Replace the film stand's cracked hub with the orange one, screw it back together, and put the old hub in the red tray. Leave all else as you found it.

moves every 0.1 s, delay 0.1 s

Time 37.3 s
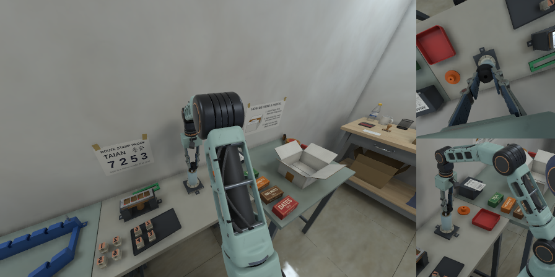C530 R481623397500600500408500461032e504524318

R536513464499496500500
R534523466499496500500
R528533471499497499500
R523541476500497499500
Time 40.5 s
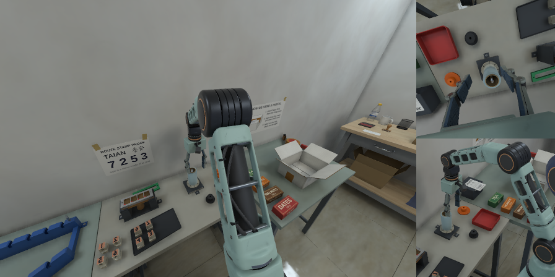C530 R481628397500600500413500451078e504525320

R488516513
R496522505
R499528501
R499528500e494508507
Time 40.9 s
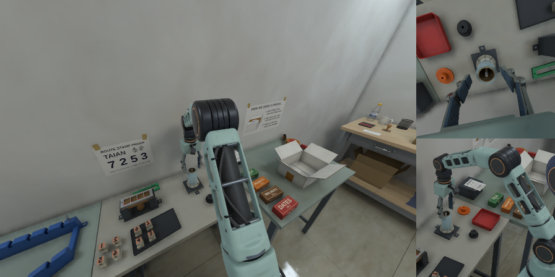C530 R478637400500600500413500451078e502531325

R500521500
R500511500
hold
hold
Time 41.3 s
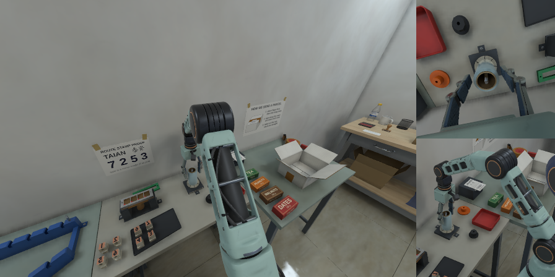C530 R478643400500600500413500451078e500533327

hold
R500500500500501500475
hold
hold
hold
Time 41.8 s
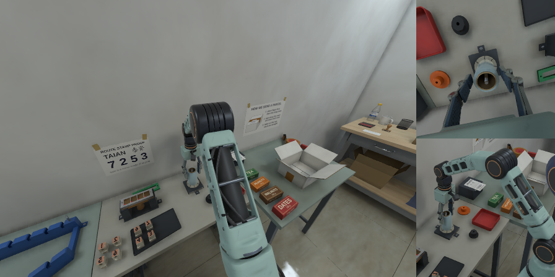C530 R478643400500600500412500452065e500533327

hold
hold
R500500500500500500496
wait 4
R500488500
R500475500
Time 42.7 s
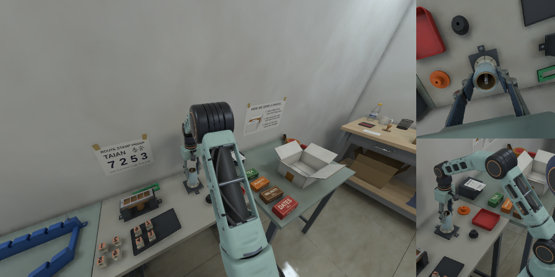C530 R478643400500600500412500452055e500533327

R500460500
R500451500500499500500
R500449500
R500453499
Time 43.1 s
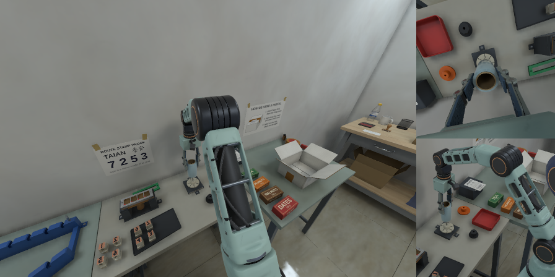C530 R478624400500600500413500451055e502528322

R500464494
R500478486
R500496471
R499511459
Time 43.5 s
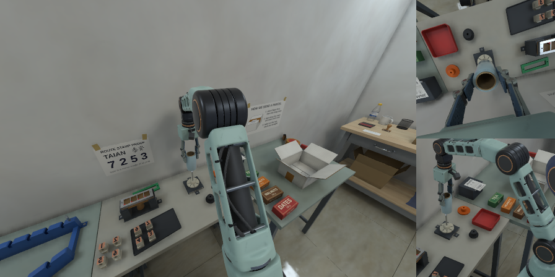C530 R478611396500600500413500451055e504523316

R499523454
R499530455
R500535457
R500537460
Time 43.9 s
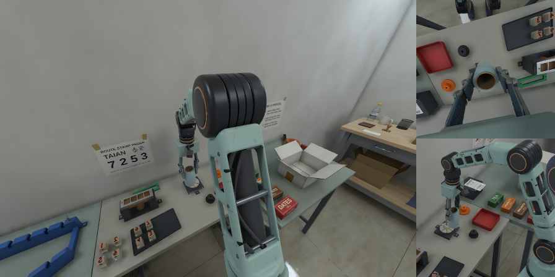C530 R477625374499600501413500451055e506514302

R500541465
R499543471
R499541481499501499500
R500535492
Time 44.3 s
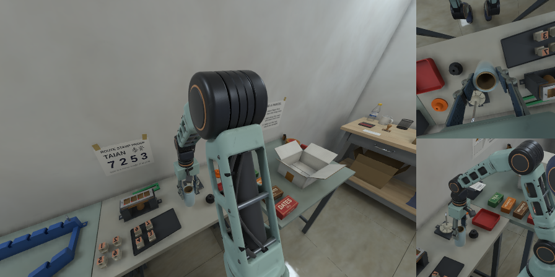C530 R477641362500600500413500451055e505514301

R501524497
R500513499
R500504500
hold
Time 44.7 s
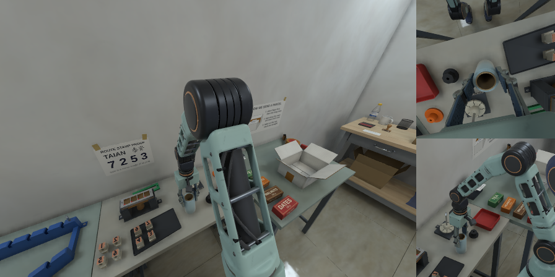C530 R477650360500600500412500452055e502517306

hold
hold
R500500500500500501518
hold
hold
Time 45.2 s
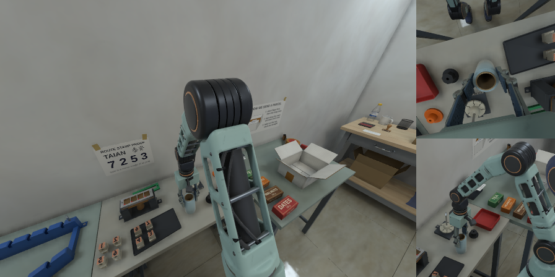C530 R477650361500600500412500452057e502517306

hold
hold
hold
R500495500
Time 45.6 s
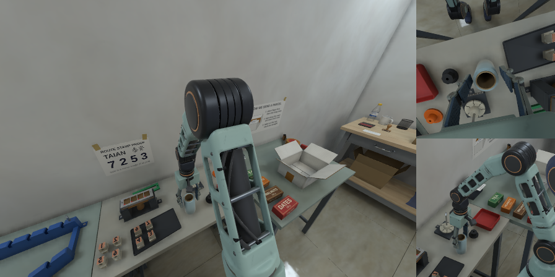C530 R477650360499600500412499452074e502517306

R500486500
R500478500
R500474500
R500474506500500499484
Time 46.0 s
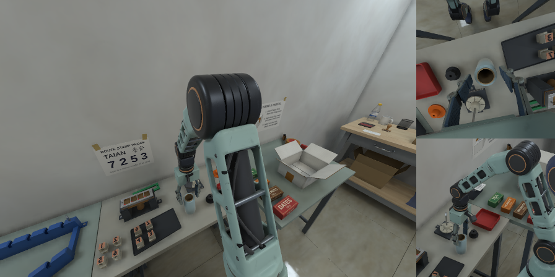C530 R477643360499600500412499452074e504515303

R500476518
R500479532
R501482544
R501485551
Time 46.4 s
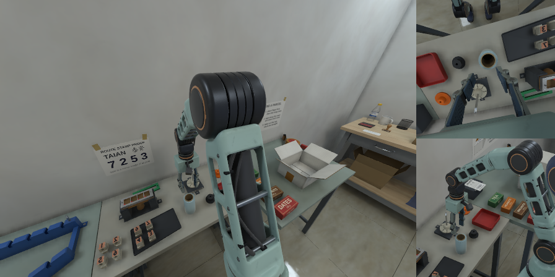C530 R477633371500600500412500452058e505515302

R501488554500499501500
R501493551
R501498546
R500506533
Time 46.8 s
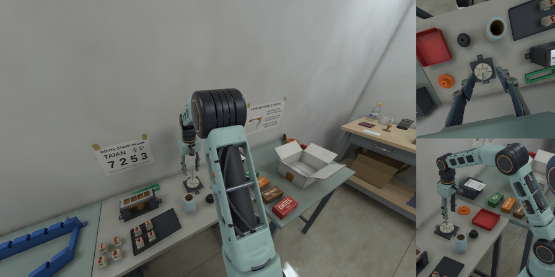C530 R478628393500600499413499451058e503523316

R500516518
R499529506
R499543502
R500549500
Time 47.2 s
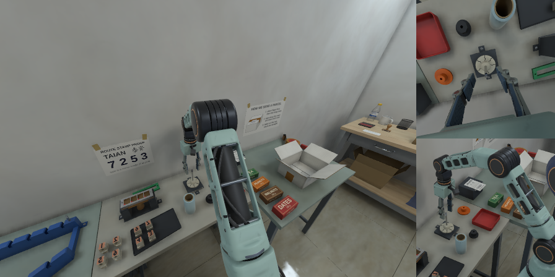C530 R478638400500600499413499451058e501530325

R500546499
R500535499
R500522500
R500510500
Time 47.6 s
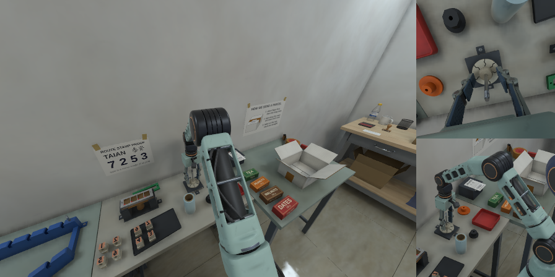C530 R478656400500600499413499451058e499537331

R500503500
hold
R500500500500501500460
R500500500500501500460
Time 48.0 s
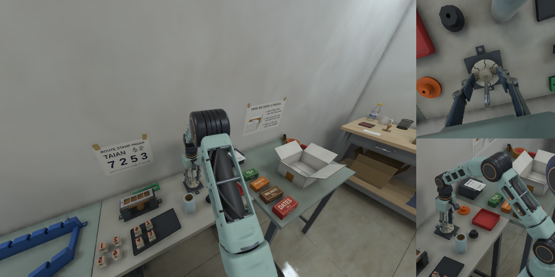C530 R478657400500600500413499451055e499539332

R500500500500500500460
R500500500500500500460
R500500500500500500464
hold
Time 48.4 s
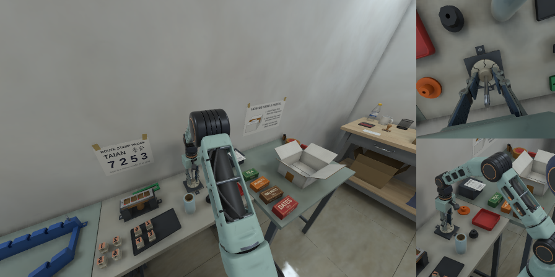C530 R478657400499600500412499452035e499539332

hold
hold
R500492500
R500482500
R500470500
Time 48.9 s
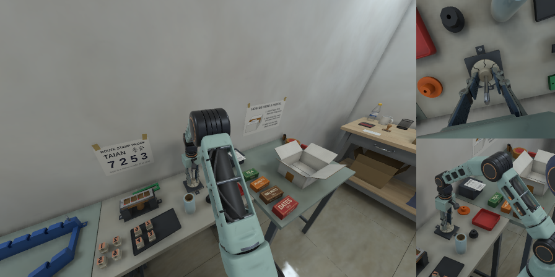C530 R478655400500600500413499452035e499538331

R500461500
R500457500
R500457500
R500460500
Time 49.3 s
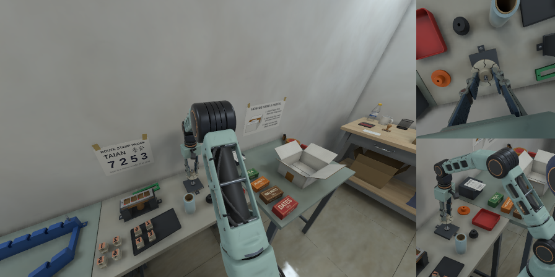C530 R478638400499600500412500452035e501532326

R501464500
R507473499
R516482498
R530496495
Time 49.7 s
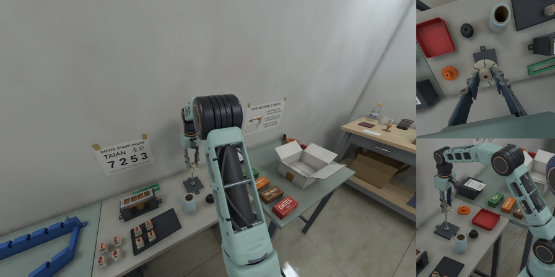C530 R480624400500600500412500452035e503527321

R543509492
R549517491
R549521491
R547525490
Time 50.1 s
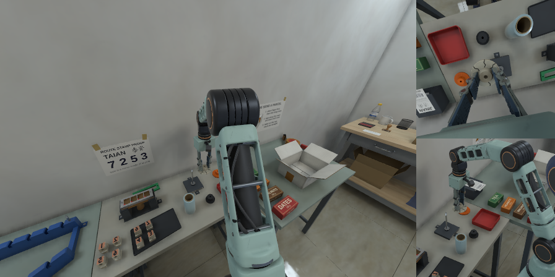C530 R501630395499600500412499452035e512523318

R545527491
R546528491
R545528491
R541528492
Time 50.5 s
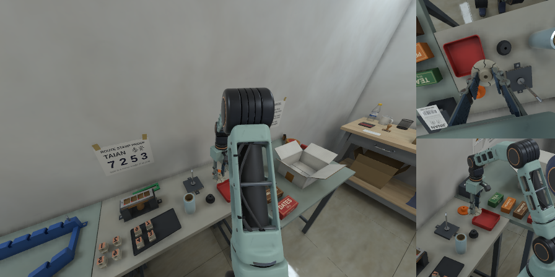C530 R519641392499600499412499452035e518523319

R536528492
R526522495
R515514497
R506506499
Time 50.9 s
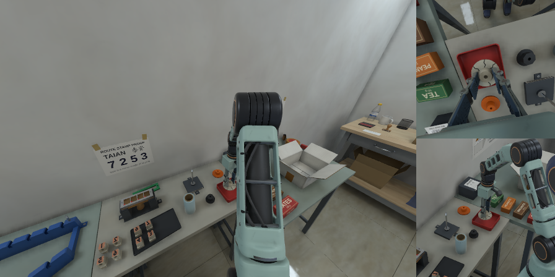C530 R532651389499600499413499452035e524526323

hold
hold
hold
R500508500
R501516500
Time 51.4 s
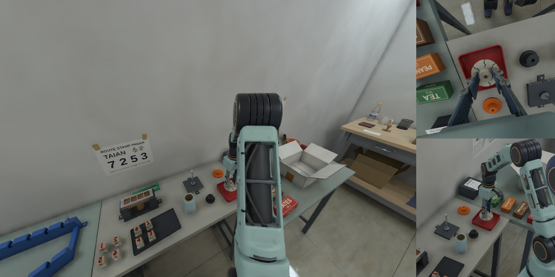C530 R533652389500600499413500452035e525526323

R501521500
R501519500501500500500
R501515499
R501508500
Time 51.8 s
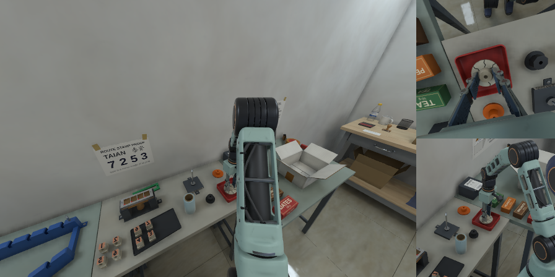C530 R533660389500600500413500452035e525530327

R500503501
hold
hold
hold
R500501500500500500519
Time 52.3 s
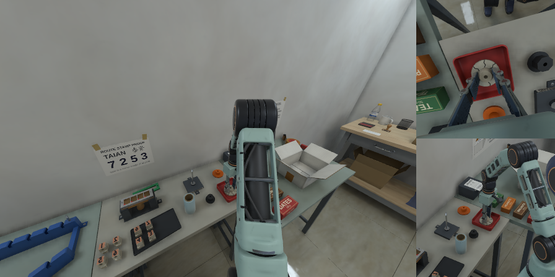C530 R534662389499600500413499451035e525531328

hold
hold
hold
R500500500
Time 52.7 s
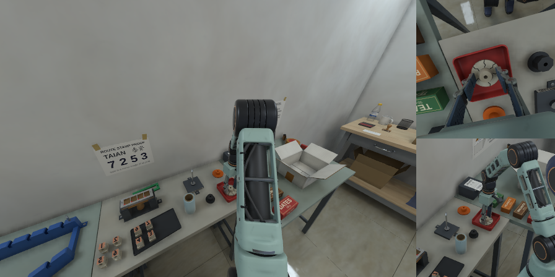C530 R534662389499600500413499451054e526531328

hold
R500498500
R500494500
R500490500
R500487500
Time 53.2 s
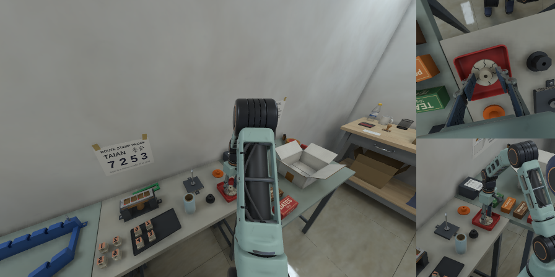C530 R534661389499600500413499451054e525530328

R498485506500500500504
R493486515
R488490527
R483494538
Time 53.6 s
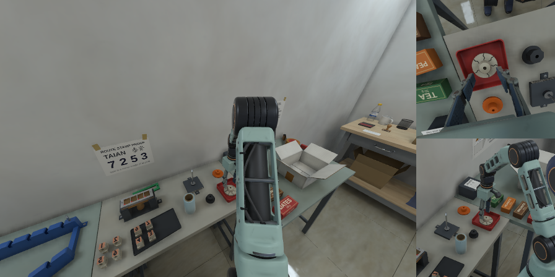C530 R531654394499600500413500451058e525529326

R481497544
R480499546
R481501545
R482504541
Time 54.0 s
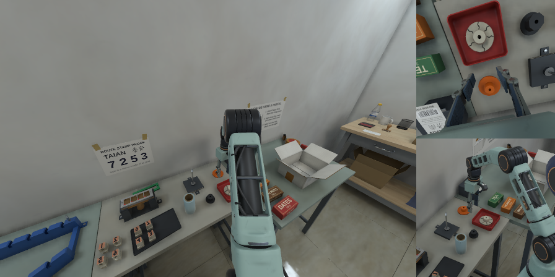C530 R524653413500600499412499452058e521539336

R486505532
R491506521
R495505511
hold
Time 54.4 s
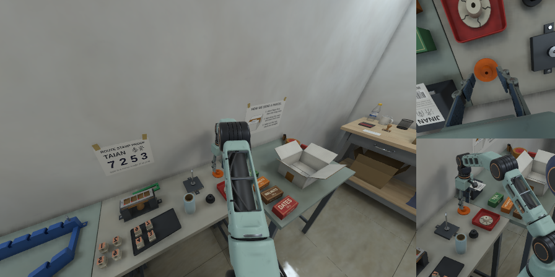C530 R518655425500600499413499452058e518552344

hold
hold
hold
R500509500
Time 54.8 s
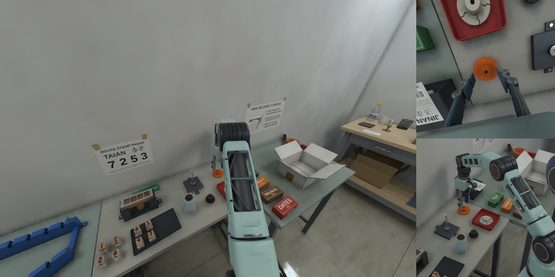C530 R518656425500600500412500452058e518553345

R500517499
R500518499
R500513500
R500506500
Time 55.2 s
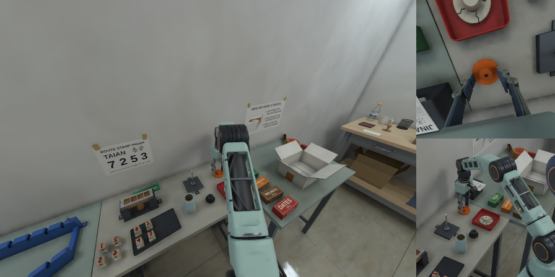C530 R518662425500600500413500452058e518555346

R500502500
hold
R500500500500500500460
R500500500500500500460
R500500500500500500460
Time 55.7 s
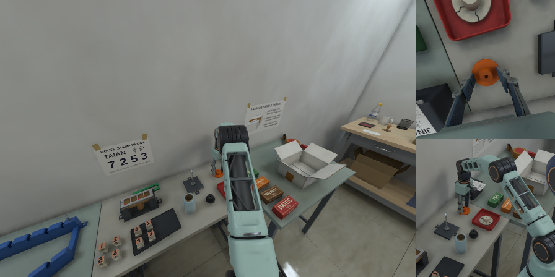C530 R518663425500600500413500452058e518556346

R500500500500500500460
R500500500500500500460
hold
hold
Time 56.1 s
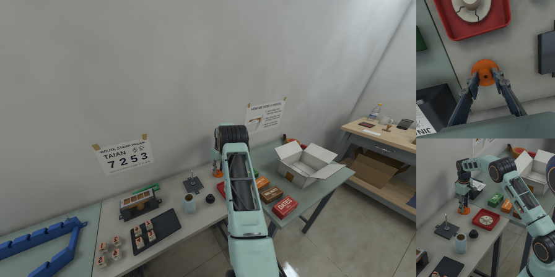C530 R518663425500600500413500452035e518556346

hold
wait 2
R499488499
R496476498
R489463494
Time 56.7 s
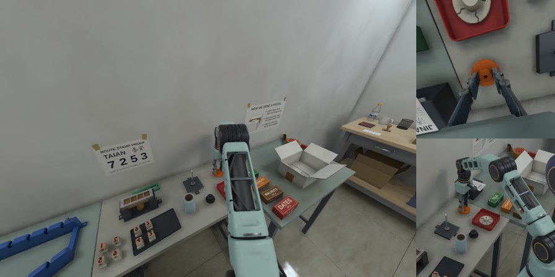C530 R517658425500600500412500452035e518553345

R481457488
R474457484
R470460481
R467464479
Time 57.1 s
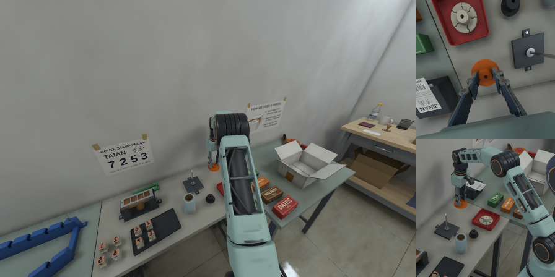C530 R508642419500600501412500452035e514543339

R466467478
R464470477
R461473477
R461480476
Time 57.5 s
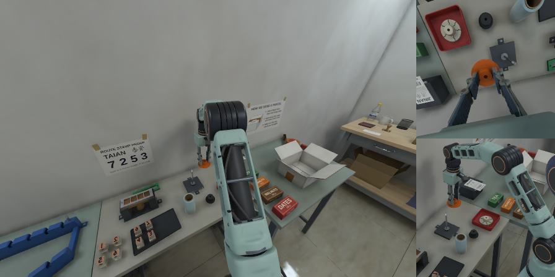C530 R493628410500600501412500452035e508532329

R463488477
R473500483
R483510489
R492513495499500500500
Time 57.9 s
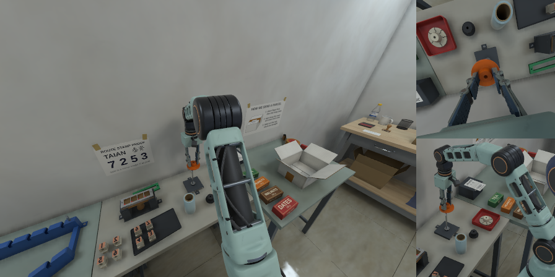C530 R479625401500600500412500452035e502527322

R497509499
R500505500
hold
R501500500
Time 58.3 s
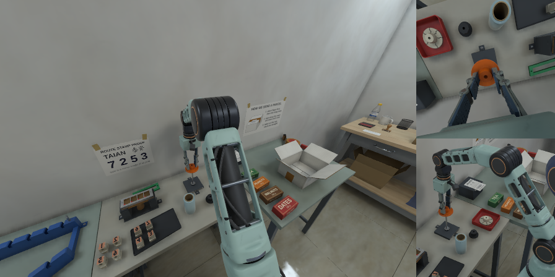C530 R478628400500600500412500452035e502528322

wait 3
R500501500
R499502500
R499503500
R499504500
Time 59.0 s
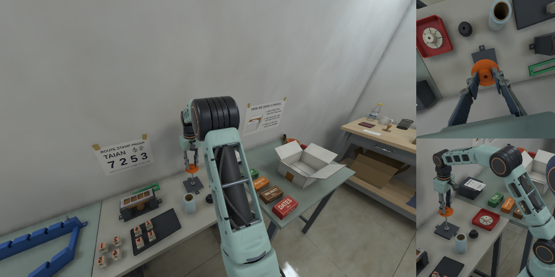C530 R478628400500600500412500452035e502528323

R500504500
R500504500
R500503500
hold
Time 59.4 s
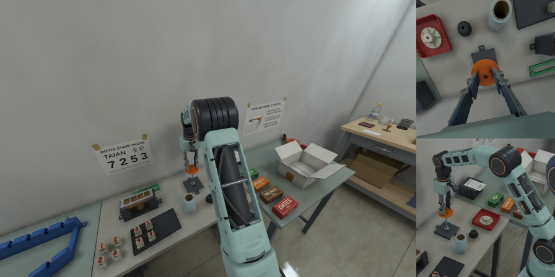C530 R478630400500600500412500452035e502529323

hold
hold
R500508500
R500518500
